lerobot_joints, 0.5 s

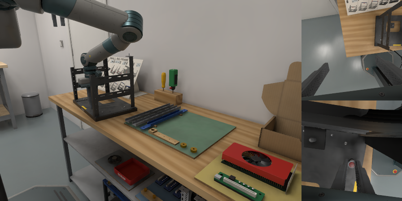R joints 74 27 -120 119 -122 67 20, 411 -106 852, 0 -1 -100, -99 13 0, 20. L joints 108 68 -81 116 -72 110 -128, 472 400 1306, 0 0 -100, 0 -100 0, 128. Torso joints 867. Base. Camera -76 -1057 1219, 67 68 -31, 71 -70 0
{"right_j1.pos": 74.4, "right_j2.pos": 26.7, "right_j3.pos": -119.7, "right_j4.pos": 118.8, "right_j5.pos": -122.3, "right_j6.pos": 67.0, "right_j7.pos": 20.0, "right_grip.pos": 16, "left_j1.pos": 107.7, "left_j2.pos": 68.2, "left_j3.pos": -80.9, "left_j4.pos": 116.2, "left_j5.pos": -72.1, "left_j6.pos": 109.6, "left_j7.pos": -128.3, "left_grip.pos": 100, "t1.pos": 867.3, "forward.pos": 0.0, "left.pos": 0.0, "turn_left.pos": 0.0}

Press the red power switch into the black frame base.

{"right_j1.pos": 72.9, "right_j2.pos": 26.5, "right_j3.pos": -120.1, "right_j4.pos": 117.3, "right_j5.pos": -123.7, "right_j6.pos": 66.2, "right_j7.pos": 19.7, "right_grip.pos": 0, "left_j1.pos": 107.7, "left_j2.pos": 68.2, "left_j3.pos": -80.9, "left_j4.pos": 116.3, "left_j5.pos": -72.1, "left_j6.pos": 109.6, "left_j7.pos": -128.3, "left_grip.pos": 100, "t1.pos": 867.3, "forward.pos": 0.0, "left.pos": 0.0, "turn_left.pos": 0.0}
